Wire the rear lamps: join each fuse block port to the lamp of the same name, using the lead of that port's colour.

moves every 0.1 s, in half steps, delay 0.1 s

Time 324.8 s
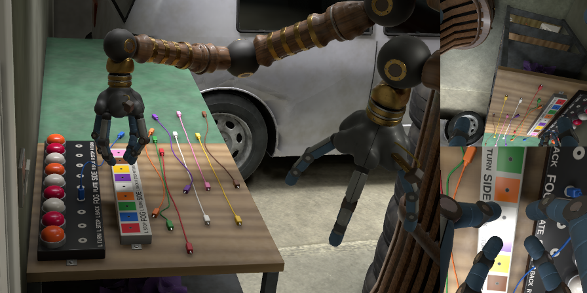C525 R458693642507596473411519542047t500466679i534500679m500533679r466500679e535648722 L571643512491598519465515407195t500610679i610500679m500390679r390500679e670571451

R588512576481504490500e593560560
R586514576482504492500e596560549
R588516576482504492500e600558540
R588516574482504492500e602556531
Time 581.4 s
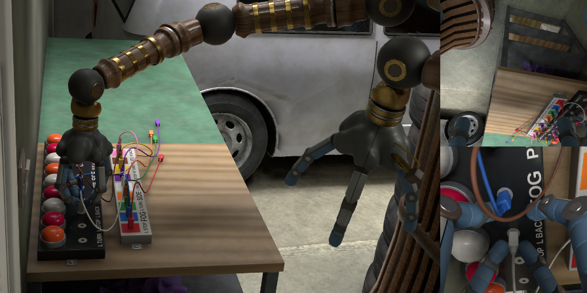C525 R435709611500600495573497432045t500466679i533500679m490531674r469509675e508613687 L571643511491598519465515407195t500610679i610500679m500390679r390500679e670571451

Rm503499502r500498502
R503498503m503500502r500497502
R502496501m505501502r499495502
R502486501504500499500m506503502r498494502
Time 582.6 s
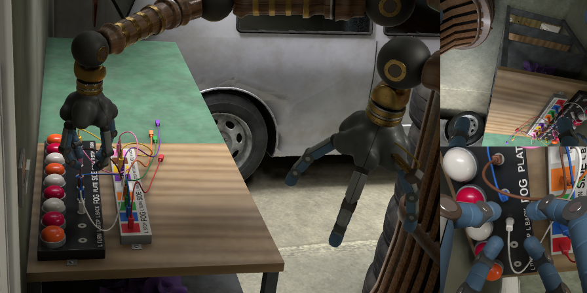C525 R438682621498599510575508434048t500466679i534500679m499534679r467500679e506594696 L571643512491598519465515407195t500610679i610500679m500390679r390500679e670571451

R528472600514498499500e514474567
R529480602514498499500e515480564
R531486604514498499500e517484564
R531492606512498499500e520482565
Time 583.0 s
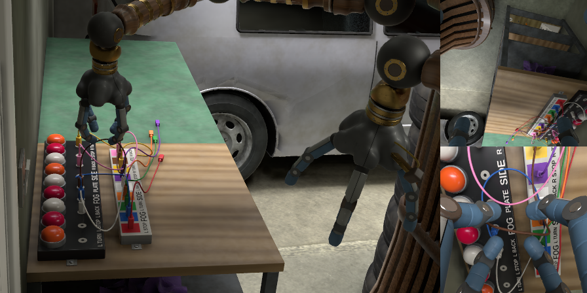C525 R444676643498598520576515436048t500466679i534500679m499534679r467500679e510588713 L571643512491598519465515407195t500610679i610500679m500390679r390500679e670571451

R530494606512498499500e521480563
R530496606514498499500
R529498604515498501500
R531502604513498501500e528484555
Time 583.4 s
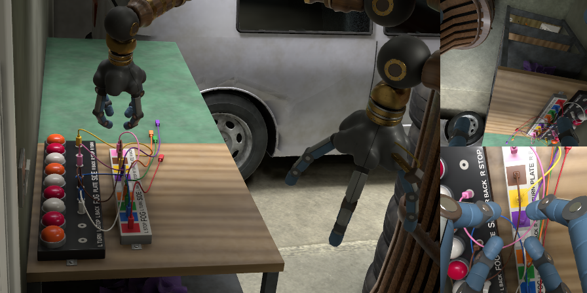C525 R450675663497596528577520439048t500466679i534500679m499534679r467500679e515585724 L571642512491598519465515407195t500610679i610500679m500390679r390500679e670571451

R531502604512498499500
R529502602515498501500
R531506602515498501500
R531508602513498501500e534486549
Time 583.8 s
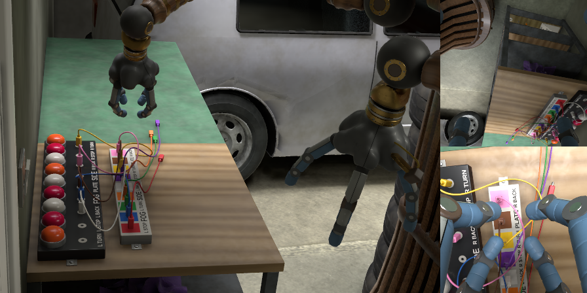C525 R457676689495592539578528443048t500466679i534500679m499534679r467500679e524581741 L571643512491598519465515407195t500610679i610500679m500390679r390500679e670571451

R531510604513498501500e536482547
R531512602513498501500
R531516602513498501500
R531518602515498501500
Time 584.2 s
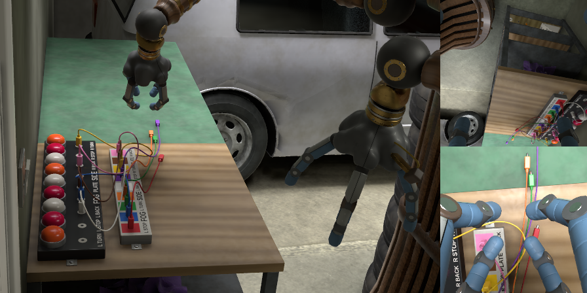C525 R463678711494588547578534447048t500466679i534500679m499534679r467500679e534578752 L571643512491598519465515407195t500610679i610500679m500390679r390500679e670571451

R530522600515498501500e530496532
R529532596513500503500e530500530
R527544588513498503500
R523564571513498501500
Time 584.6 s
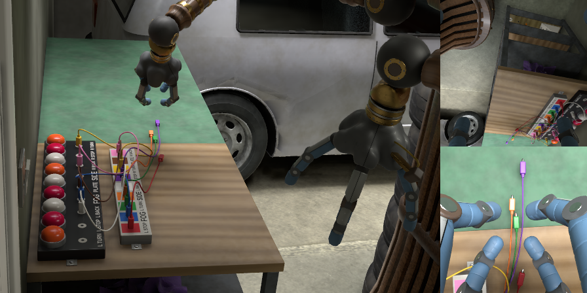C525 R469683731492583555578539452048t500466679i534500679m499534679r467500679e540577758 L571642512491598519465515407195t500610679i610500679m500390679r390500679e670571451

R516578550513498503500
R510578524513498503500
R504564507513498503500
R502544500509498502500
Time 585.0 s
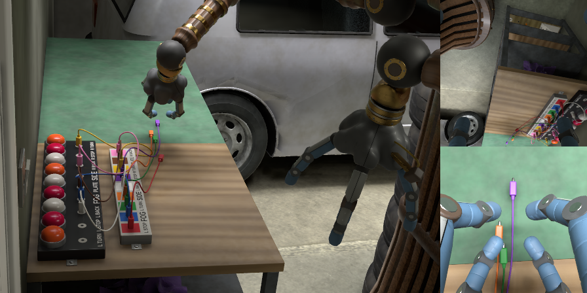C525 R472701743490577563579545457048t500466679i534500679m499534679r467500679e540589759 L571642512491598519465515407195t500610679i610500679m500390679r390500679e670571451

R503528497506498501500
R504510499
hold
hold
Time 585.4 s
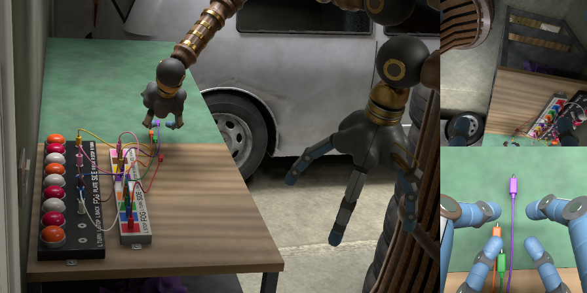C525 R472706743489574566579547460048t500466679i534500679m499534679r467500679e538592757 L571643512491598519465515407195t500610679i610500679m500390679r390500679e670571451

hold
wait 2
R501500498
R501500498
hold
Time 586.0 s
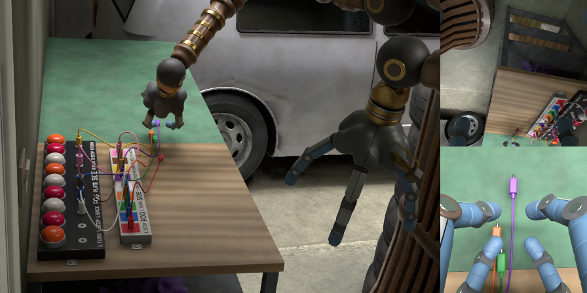C525 R472706742489574566579547460048t500466679i534500679m499534679r467500679e538592757 L571643512491598519465515407195t500610679i610500679m500390679r390500679e670571451

hold
R496510536502500501500t500505500i494500500m501495500r505500500e500502500
R488522571505502503500
R485528584507502502500t500505500i494500500m500495500r505500500
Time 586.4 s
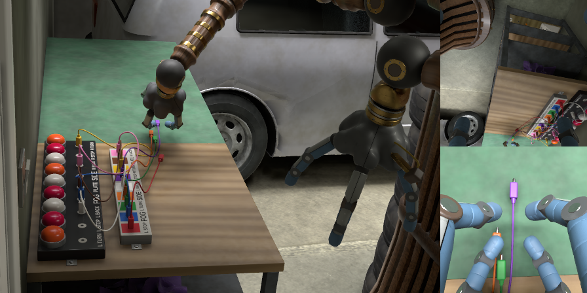C525 R471708750489573568578548460041t500470679i530500679m500531679r470500679e539592758 L571643512491598519465515407195t500610679i610500679m500390679r390500679e670571451

R490532577507502502500t500505500i494500500m500495500r505500500e522548515
R493530557t500505500i494500500m500495500r505500500e527552518
R496528536t500505500i494500500m500495500r505500500
R498518517t500505500i494500499m500495500r506500500
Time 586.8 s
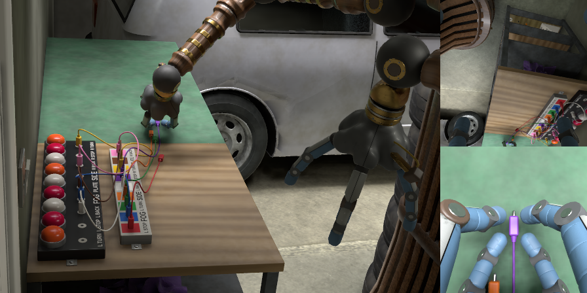C525 R468715763490571570577550461030t500476679i523500679m500525679r475500679e543601761 L571642512491598519465515407195t500610679i610500679m500390679r390500679e670571451

R500512502t500505500i494500499m500495500r506500500
R501506498t500505500i494500500m500495500r506500500
R504504499t500505500i495500500m499500500r500501500
Rt500505500i495500500
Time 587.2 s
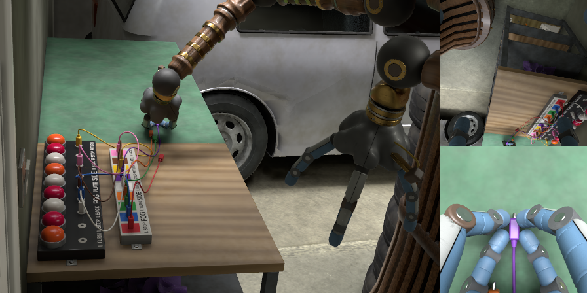C525 R468717763489571570577550461018t500482679i517500679m502520679r481498679e543602760 L571643512491598519465515407195t500610679i610500679m500390679r390500679e670571451

R503502503t500505500i494500500
Rt500505500i494500500
Rt500505500i494500499m498502501
Rt500505500i493500499
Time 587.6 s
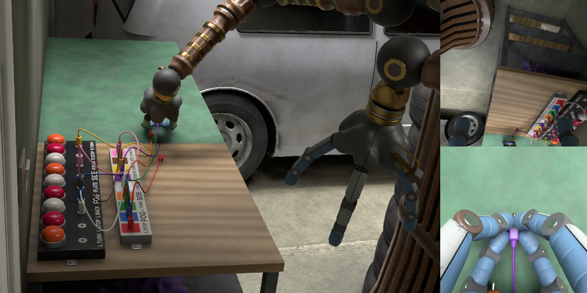C525 R468717763489571570577550461013t500488679i511500680m502520678r480498679e543602760 L571643512491598519465515407195t500610679i610500679m500390679r390500679e670571451

Rt500506500
R502500501t500496499i506499499m498496501r503502500
R502490501493500498500t500492499i507499498m497497501
R502476500485502495500m497496500r503503500
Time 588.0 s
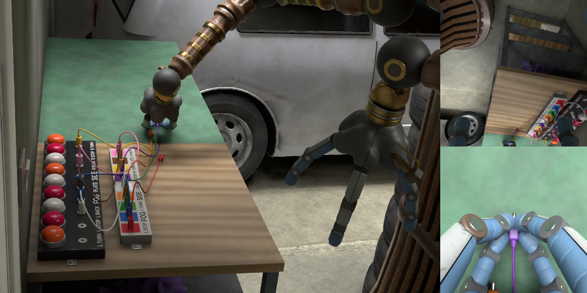C525 R468716763489572568578549460014t500486679i513501679m502520680r480498679e544601761 L571643512491598519465515407195t500610679i610500679m500390679r390500679e670571451

R503450495479502497500t500496500
R501426487474502496500m497496499r504503499
R500410482472502496500r505503498
R493404473470502497500m496495498r505504498e526440523
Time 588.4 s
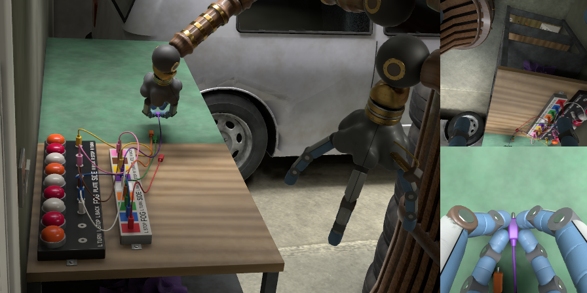C525 R468703760492583555578539451018t500482679i517500679m501520681r480499680e551591768 L571642512491598519465515407195t500610679i610500679m500390679r390500679e670571451

R482406461470504497500
R471414449470504495500m496495497r505504497
R463428439472502494500r506504497
R457438434472502496500m496494497
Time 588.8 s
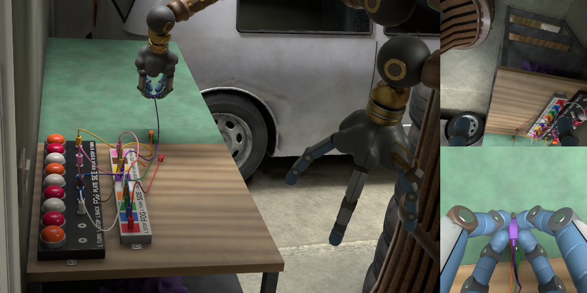C525 R463685749496593536578525443018t500482679i517500679m501519680r481499680e552583769 L571643512491598519465515407195t500610679i610500679m500390679r390500679e670571451

R454448427470504497500m495494497r506505497
R451454425470504497500m495494496e462506472
R449460424472502496500r507505496e459504467
R447464424473502498500m495493496e454514464
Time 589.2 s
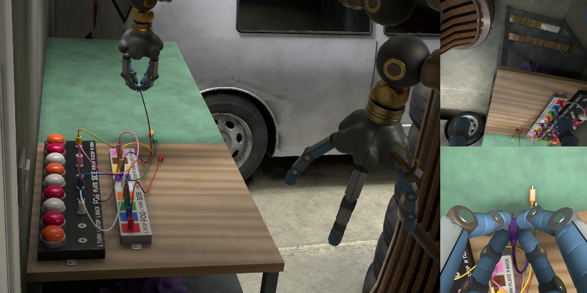C525 R451675732499599515577510437018t500482679i517500679m501519679r481499680e545583763 L571642512491598519465515407195t500610679i610500679m500390679r390500679e670571451

R446470422471502499500e456522463
R446472422471502499500m494493496r507506496e453520458
R446476422471502499500m494492496
R444476423471502499500
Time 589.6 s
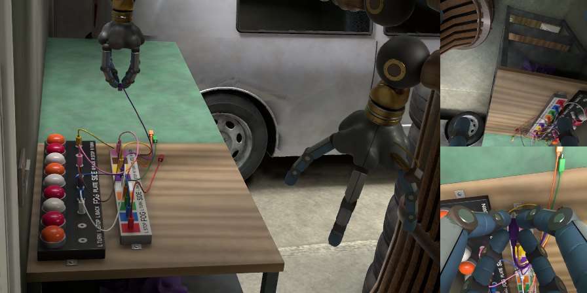C525 R440670716501600496576497435018t500482679i517500679m501519679r481499679e538586757 L571643512491598519465515407195t500610679i610500679m500390679r390500679e670571451

R444486421473504498500r508506496
R444494421473504498500e450528436
R446508422471502501500m493492496r508507496e452532436
R450524428471502501500m493491496
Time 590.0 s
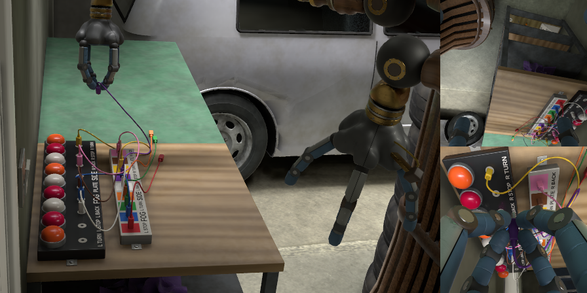C525 R426668696503596472575480437017t500482679i517500679m501519679r481499679e526594742 L571643512491598519465515407195t500610679i610500679m500390679r390500679e670571451

R462552445471504501500r509507496
R476574467471504501500
R489578488473504500500
R500566498473504500500m492490495r510507495
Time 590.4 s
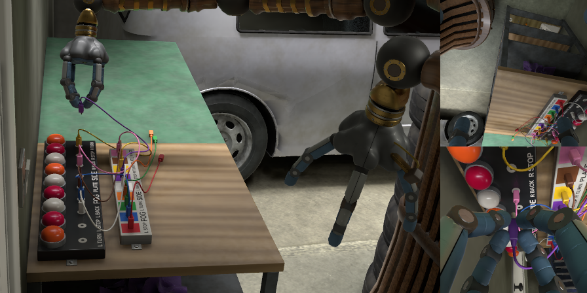C525 R419682687503588452573466441017t500482679i517500679m501519679r481499679e521608732 L571643512491598519465515407195t500610679i610500679m500390679r390500679e670571451

R503544503480502501500
R505528503486502501500r510508495
hold
R502502501r511508495
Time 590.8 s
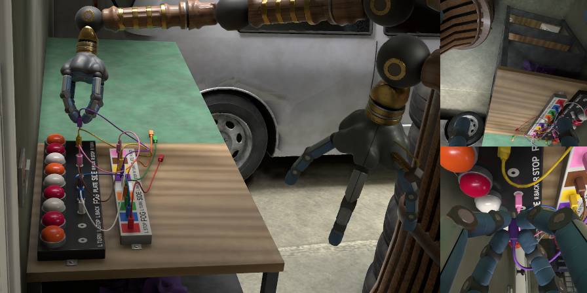C525 R419689687502582443572459444017t500482679i517500679m501519679r481499679e522615729 L571643512491598519465515407195t500610679i610500679m500390679r390500679e670571451

Rm492489495
Rr511508494
Rm492489494
Rm491489494
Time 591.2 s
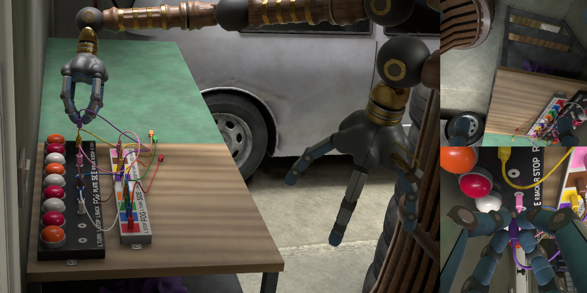C525 R419689687502582443572459444017t500482679i517500679m501519680r481499680e522615729 L571643512491598519465515407195t500610679i610500679m500390679r390500679e670571451

R504496501r511509494
Rm491489494e494492493
R504496501m491488493r512509493
hold
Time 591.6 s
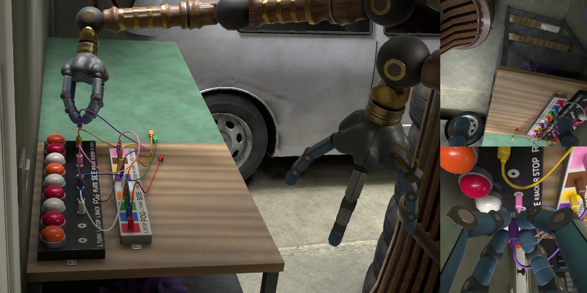C525 R419688687502582443572459444017t500482679i517500679m501519679r481499679e522614730 L571642512491598519465515407195t500610679i610500679m500390679r390500679e670571451

hold
hold
R503510495m490488493r513510493
R502524493
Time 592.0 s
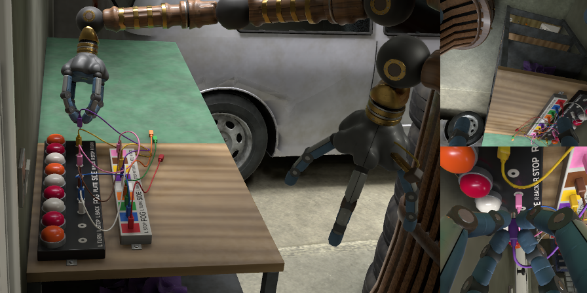C525 R419689687502582443572459444017t500482679i517500679m501519679r481499679e522614729 L571643512491598519465515407195t500610679i610500679m500390679r390500679e670571451

R502540493
R504550499
R504552499m490487493
R504546501r513510492
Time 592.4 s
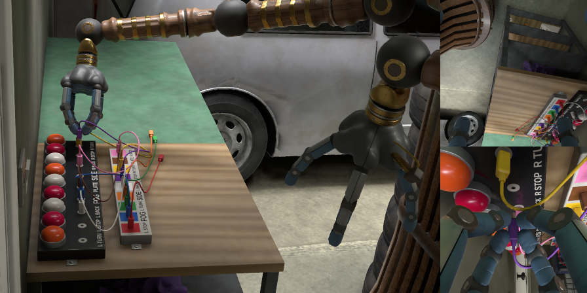C525 R419699686502582443572459444017t500482679i517500679m501519679r481499679e520619724 L571643512491598519465515407195t500610679i610500679m500390679r390500679e670571451

R504536501500500502500m489487492
R504524499r514511492
R503514497
R502510493500500500500
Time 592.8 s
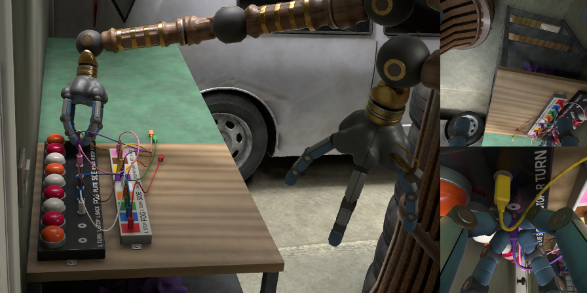C525 R419706685502582443572460444017t500482679i517500679m501519679r481499679e520622721 L571643512491598519465515407195t500610679i610500679m500390679r390500679e670571451

R502508493
R504506493m489486492
R505504495
R505504497r515511492
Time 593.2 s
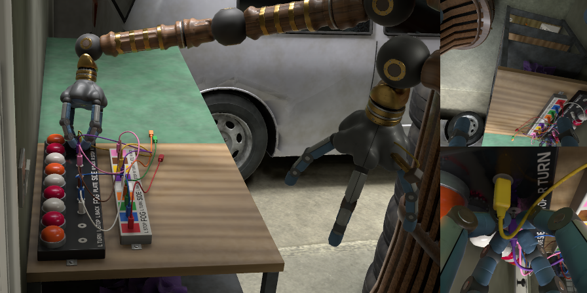C525 R419708684502582443572459444017t500482679i517500679m501519679r481499679e519623719 L571643512491598519465515407195t500610679i610500679m500390679r390500679e670571451

R503504497m488486492
R504504499
R505504503504500501500r515512492
R504504507510500500500r516512492
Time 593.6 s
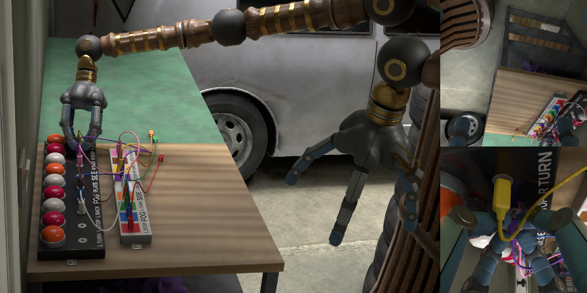C525 R419708684501582443573460444017t500482679i517500679m500519679r481500679e519623719 L571643512491598519465515407195t500610679i610500679m500390679r390500679e670571451

R504504509516500500500m489485492e498488507
R502504510521500501500m489484492r517511491e498482511
R504500509525500502500e495478514
R503498503531500501500r518510490
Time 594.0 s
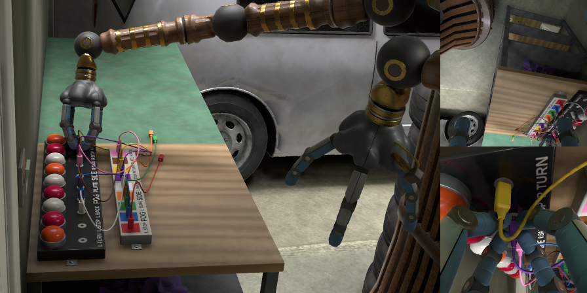C525 R419709686501590456573469439019t500482679i517500679m500520680r480501680e520619723 L571643512491598519465515407195t500610679i610500679m500390679r390500679e670571451

R504496499533500500500m489482491
R501494496531500501500m489482490
R503494495531500501500m490482490r518510489
R503494495532500503500m490482489r519510489
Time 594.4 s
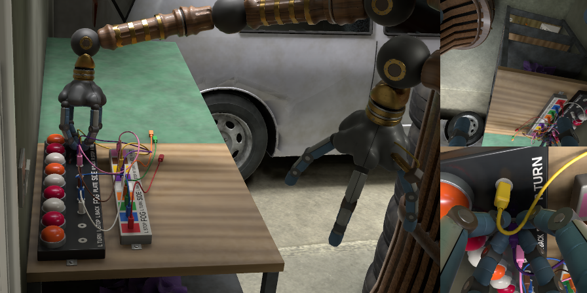C525 R419708686501598478573484433018t500482679i517501679m500520680r480501680e518613723 L571643512491598519465515407195t500610679i610500679m500390679r390500679e670571451

R501496498529500501500m490481489
R502496500523500501500i501499500
R502496500513498501500r519510489
Rm489481489
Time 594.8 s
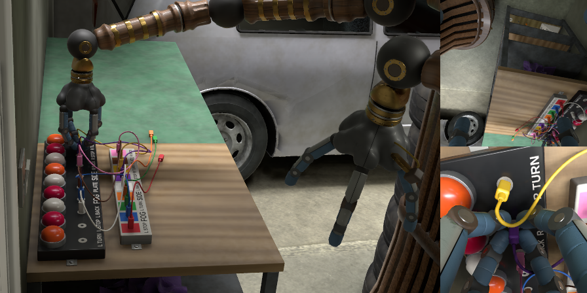C525 R419708685500600494573496432017t500482679i518500679m501519680r481500680e516610721 L571643512491598519465515407195t500610679i610500679m500390679r390500679e670571451

Rr519510488
hold
Rm488481488r520509488
R502500500i499500500
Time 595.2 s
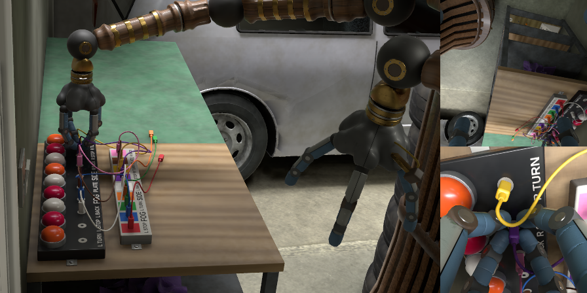C525 R419708686500600494573496432017t500482679i519500679m501519679r481500679e516610720 L571643512491598519465515407195t500610679i610500679m500390679r390500679e670571451

R501500496
Rr520510488
R504502499m488481489
Rr520511488
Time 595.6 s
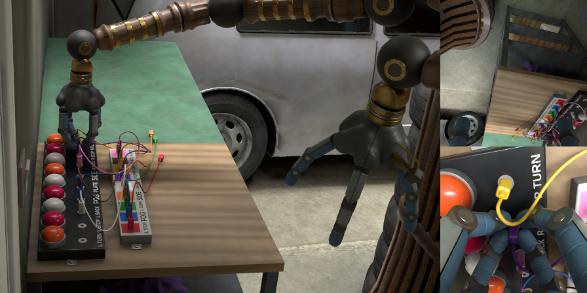C525 R419708685500600494573496432016t500482679i518500679m501518679r482499679e516610720 L571643512491598519465515407195t500610679i610500679m500390679r390500679e670571451

R505504503m487481489
hold
R501506504m487482489r520512488
R501508504
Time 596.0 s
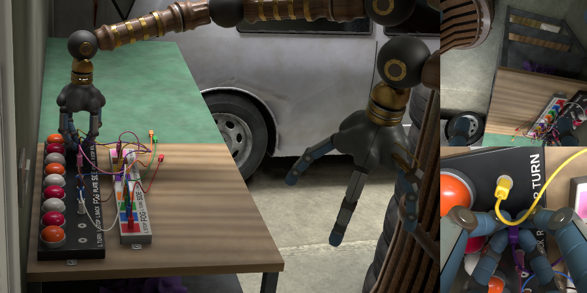C525 R419708685500600494573496432016t500482679i518500679m501517678r482499679e516610720 L571643512491598519465515407195t500610679i610500679m500390679r390500679e670571451

R503508503m486482489
R503508503r520513488
R503510505
R503510503
